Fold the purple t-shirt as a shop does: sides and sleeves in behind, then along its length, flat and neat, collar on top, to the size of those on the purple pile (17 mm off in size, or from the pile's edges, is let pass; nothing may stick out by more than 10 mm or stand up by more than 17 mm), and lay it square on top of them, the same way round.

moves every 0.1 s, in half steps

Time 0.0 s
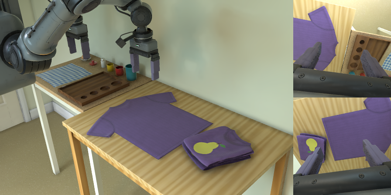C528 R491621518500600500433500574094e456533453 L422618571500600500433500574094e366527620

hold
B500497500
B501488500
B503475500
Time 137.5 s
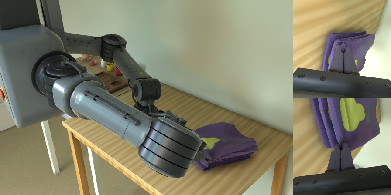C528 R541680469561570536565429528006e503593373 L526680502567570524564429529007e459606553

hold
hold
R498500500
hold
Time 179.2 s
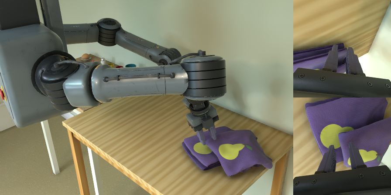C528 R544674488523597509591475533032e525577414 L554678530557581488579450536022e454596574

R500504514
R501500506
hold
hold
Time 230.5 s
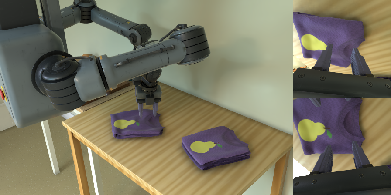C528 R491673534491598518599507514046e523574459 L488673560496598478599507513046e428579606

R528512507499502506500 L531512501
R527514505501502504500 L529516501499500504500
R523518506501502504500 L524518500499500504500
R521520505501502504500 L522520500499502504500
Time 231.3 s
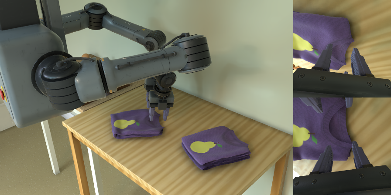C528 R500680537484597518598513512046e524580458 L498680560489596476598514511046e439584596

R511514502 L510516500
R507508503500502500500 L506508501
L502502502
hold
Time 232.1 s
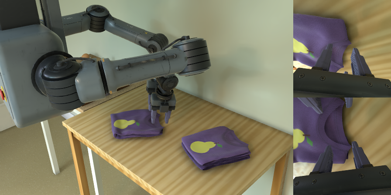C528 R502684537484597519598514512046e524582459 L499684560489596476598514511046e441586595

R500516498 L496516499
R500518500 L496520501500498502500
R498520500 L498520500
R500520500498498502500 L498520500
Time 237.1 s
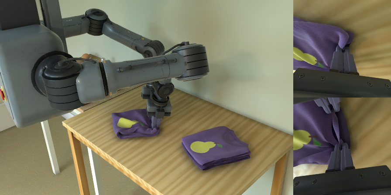C528 R497689537482597518598516513005e524587461 L493689559487596476598516513006e438591597

R496482499 L496482501
R498482498 L498482500
R498484500 L498484498
R498488500 L498488498
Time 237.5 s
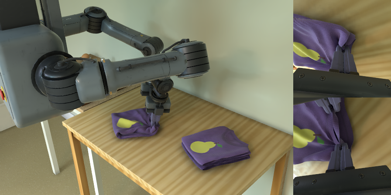C528 R496686537482597517598516513004e524584460 L492686559487596476598516513006e437588598

hold
hold
hold
R498494500502502500500 L500492500
R496486499 L498486500500500498500
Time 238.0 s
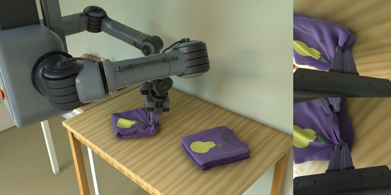C528 R495684536483597518598515513004e524584459 L492684559488596476598516513006e437588599

R494480499 L498480500
R494478501 L496478501
R494474499500500498500 L494474501500502498500
R494472499 L492472499
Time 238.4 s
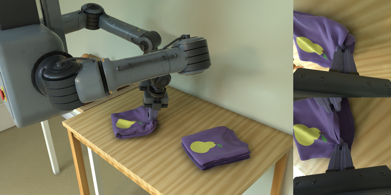C528 R494679536484597519598514512004e524581459 L491679559489596476598514512006e435585601

R490470500 L490470500
R489468498500500498500 L489468498500500498500
R489466498 L489466498
R486464498500500498500 L487464498500500498500
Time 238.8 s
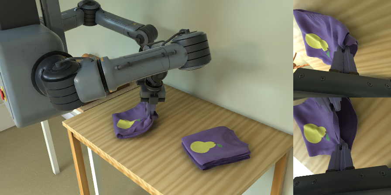C528 R492672536485597519598513512004e524577458 L489672559490597476598513512006e432582603

R486462498499500496500 L486462498502500498500
R484462499 L484462499501500496500
R482462499501500496500 L482462499499500496500e474472515
R479462497501500496500e494470501 L479460497499500496500e474462513
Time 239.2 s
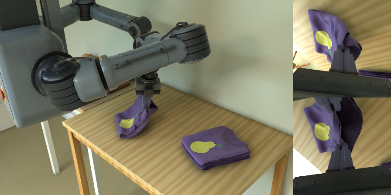C528 R488663536488597519599510512004e523572458 L485663558493597476599510513005e427577607

R479462495501500496500 L479462495501500496500e475462510
R479462495499500496500 L477462498501500496500e473468511
R479462497499500494500 L477462498499500496500e470476513
R479462497 L479462497499500496500
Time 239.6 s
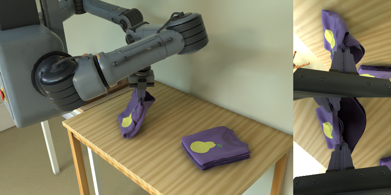C528 R483655535492598520599506512004e521565459 L480655558497597477599506513005e420570609

R481464497501500496500 L481464497501500496500
R481466497501500496500 L483466497501500496500
R484466499499498496500 L486466498499500496500
R486468498499498496500 L486468500
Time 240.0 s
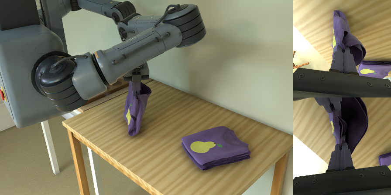C528 R479647534495598520599503513004e520560459 L476647557500597477599503513005e415566611

R487470498 L488472500500500498500
R487472498500500498500 L487474498501500496500
R490476500 L487476498502500498490e484478501
R490480500500500498500 L490478500500500498500e484474499
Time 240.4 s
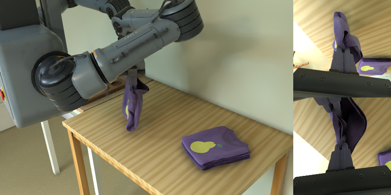C528 R477641534496598520599502513004e518556460 L473641557502597478599501513005e411563612

R492482499502500498500 L494482499500500498500e486476498
R494484499502500498500 L494484499e489480498
R498492498500500498500
hold
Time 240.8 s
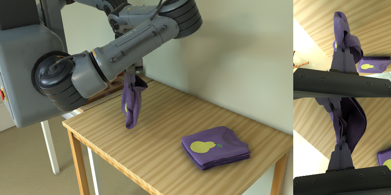C528 R476639534497598520599500513004e517554460 L473639557503597478599500513005e409559612

R500500500 L500500500
hold
hold
hold
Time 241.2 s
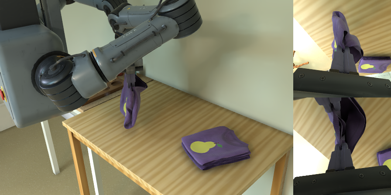C528 R476639534497598520599500513004e517554460 L472639557503597478599500513005e409559612

hold
hold
hold
hold
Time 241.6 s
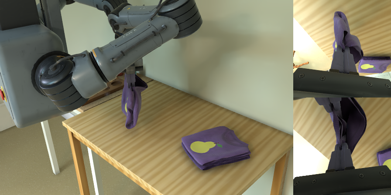C528 R476639534497598520599500513004e517554460 L473639557503597478599500513005e409559612

hold
hold
hold
hold
R500506502 L502506500
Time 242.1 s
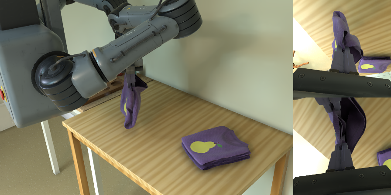C528 R476639534497598520599500513004e517554460 L473639557503597478599500513005e409559612

R500514502 L502512500
R500518500498500500500 L502518502
R502520500 L502520502
R504520501 L504520501
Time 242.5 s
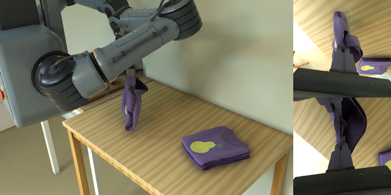C528 R476643534497598519599500513004e517556461 L473642557502597477599500513005e410561612

R506522501500500502500 L504522501
R506524499 L504524501
R506524499 L506524501
R508524501 L509524503
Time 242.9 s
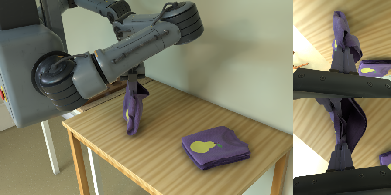C528 R477648534496598519599501513004e518559461 L474648557502597477599500513005e412564612

R510526500500500502500 L509526503500500502500
R510526500 L511526502
R513528502500500502500 L514528502500500502500
R516528501 L517528503500500502500
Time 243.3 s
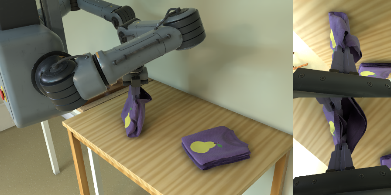C528 R479654535495598519599503513004e520563461 L477653557501597477599502513005e415567611

R520526501501500504500e505512493 L519528505500500502500e521506490
R523528502499500504500e507516493 L521528505501500504500
R523528504499500504500e507520495 L523528504
R523530502 L525528504498500502500
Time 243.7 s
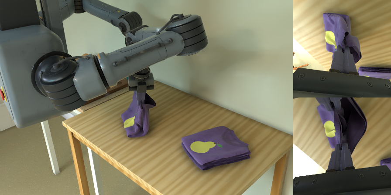C528 R484660535492598519599506513004e521567460 L481660558498597478599505513005e421569609

R525528502500500502500 L525528506499500504500
R525528502501500504500 L523528504
R527528503501500504500 L525528504500500502500
R525530504499500504500 L525530504500500502500
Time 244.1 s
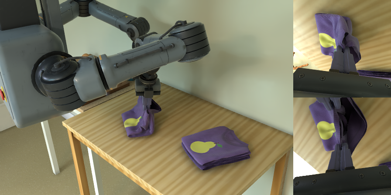C528 R490666536490598519599508513004e523572458 L487666559496597477599507513005e427572606

R525530502 L525530504501500504500
R525528502500500502500 L525528506
R525528504501500504500 L525528504500500502500
R525528504 L525526504498500502500
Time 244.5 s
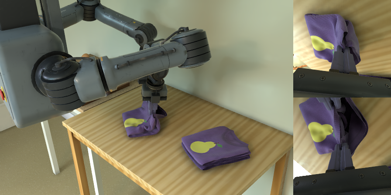C528 R495673537487597519599511513004e524576458 L492673560493597477599510513005e433576602

R525528504498500502500 L525526506499500504500
R523526504499500504500 L523526504
R523524502501500504500 L523526504501500504500
R523524502501500504500 L521526505
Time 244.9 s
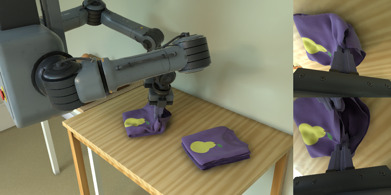C528 R500679537484597518598513513004e524580458 L498678561490597476598513512005e439580597

R521524503 L521524503500500502500
R519522503499500504500 L521522503501500504500
R519522503 L519522503501500504500
R518518501501500504500 L519518503501500504500
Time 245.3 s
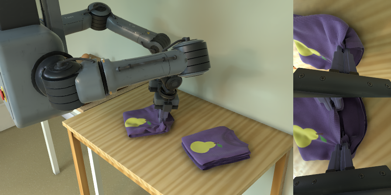C528 R505684538482597517598516513004e524583459 L502684561488596476598516512005e444584591

R516516501501500504500 L517516505
R516514501 L514514502498500502500
R514512502498500502500 L514512502498500502500
R513510502499500504500 L513510502501500504500
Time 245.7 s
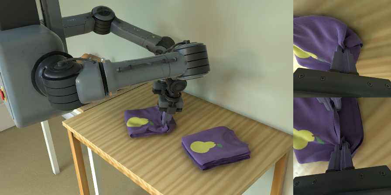C528 R508687538479596517597519513004e524585460 L505687562486596475598518512005e448587586

R513510502 L513508502
R510508500500500502500 L511506502500500502500
R506506501 L509506503
R504504501 L504504501500500502500
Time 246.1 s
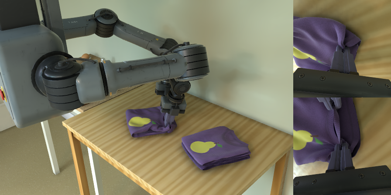C528 R510688539477596517597520513004e524587460 L508688562484596475597520512005e451588582

hold
hold
hold
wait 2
L500500502
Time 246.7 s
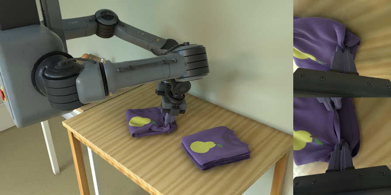C528 R511689539478596517597520513004e524587460 L508688562483596476597520512005e451588581

hold
hold
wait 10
R498502498 L494504501
R493504497 L487506498498498500500
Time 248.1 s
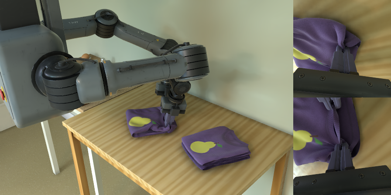C528 R510689539478596518597520513004e524587460 L507689562483595475597520512005e451589581

R487504496 L486504498
R483504497500500498500 L484504499500500498500
R481504497 L483504497
R481506497500500498500 L483504497502500498500
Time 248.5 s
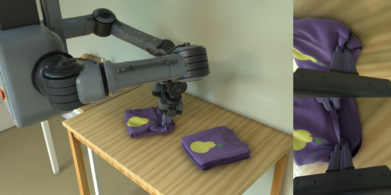C528 R507689538479596518597519513004e524587460 L504690562485596475597519513005e448589586

R485504496500500498500 L486502498502500498500
R489504498500500498511 L487502498500500498510
R498504498500500498500 L498504500500500498500
R504504499499500496521 L506504501499500496520
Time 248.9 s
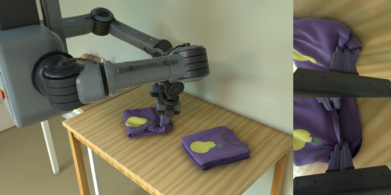C528 R506690538481597518598517513012e524587460 L503690562487596475598517513007e446588589

R510504500499500496500 L510504500501500496500
R511502504501500496516 L511502502501500496521
R513500502501500494500 L513500502499500496500
R513500502501500494509 L511500502499500496509
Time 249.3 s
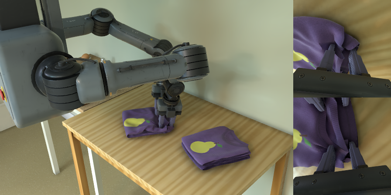C528 R508690538485597518598513513042e524587460 L505690562490596475598513513042e446589589

R511502502 L510502500501500496500
R508502501499500496500 L508502501501500496500
R506500501 L506500499
hold
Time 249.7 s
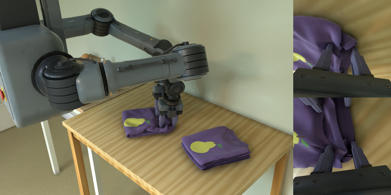C528 R510690539487598518599511513044e523587461 L507690562492597476599511513044e446589589

R502496500 L502496502
R504492499e502488500 L504490501
R506486501 L506486501e504484497
R506482501 L506482501
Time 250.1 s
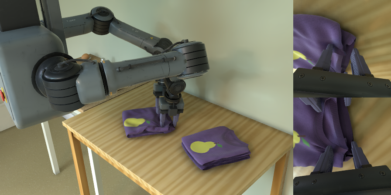C528 R511688539487598518599511513044e524585461 L508688563492597476599511513044e446587589

R506480501 L504480501
R507478503 L506478501
R506478501 L506480501
R504480499 L506480501
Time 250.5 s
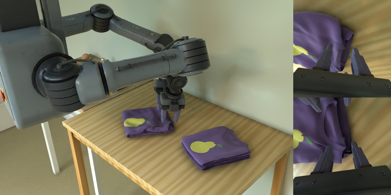C528 R512684539487598518599511513044e524582460 L509684563492597476599511513044e446584588

R504484499 L506484499
R504488501 L504488499
R502492502 L502494500
L500498500
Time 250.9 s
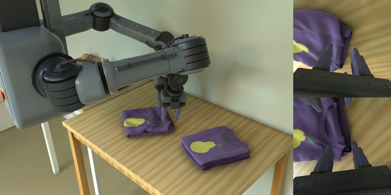C528 R513681539487598518599511513044e524581459 L510681563492597476599511513044e446583588

hold
hold
R500506500 L498504500
R500510500500500502496 L498508500500500500496
R498514500 L498512498
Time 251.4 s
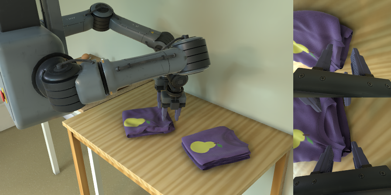C528 R513682539486597518599511513044e524582459 L509682563492597476599511513044e446583588

R498514500500500500493 L498516498500500500493
R498516500500500500500 L498518498500500502500
R498520500500500502500 L498518498500500502497
R500522498500500502497 L498518498
